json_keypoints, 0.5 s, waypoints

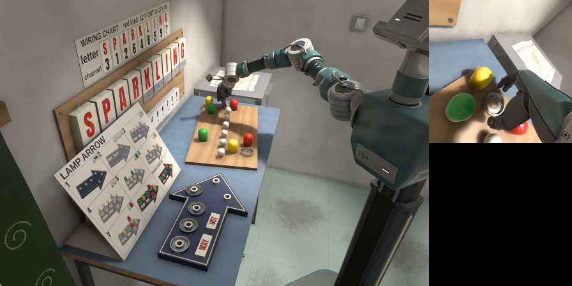R 140 -847 43, 1 0 -100, -25 -97 0, 65, tips 15 7 124, 24 87 125, 6 87 126, -10 40 66, -22 39 59. Base. Camera 809 443 758, -37 -75 -55, -90 43 3
{"arm": {"points": [138.6, -846.7, 163.3, 150.6, -805.3, 43.5, 129.6, -887.7, 43.1], "thumb": [14.8, 6.7, 124.4], "index": [23.6, 86.7, 125.4], "middle": [6.4, 86.8, 125.6], "ring": [-10.0, 40.3, 65.9], "little": [-21.6, 38.8, 59.4]}, "base": [0.0, 0.0, 0.000]}

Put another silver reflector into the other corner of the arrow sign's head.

{"arm": {"points": [138.4, -845.3, 148.0, 146.5, -819.1, 28.1, 133.0, -871.8, 28.0], "thumb": [15.8, 20.8, 123.6], "index": [23.9, 75.9, 124.7], "middle": [6.4, 74.7, 124.1], "ring": [-10.0, 40.3, 64.9], "little": [-21.4, 38.8, 59.5]}}
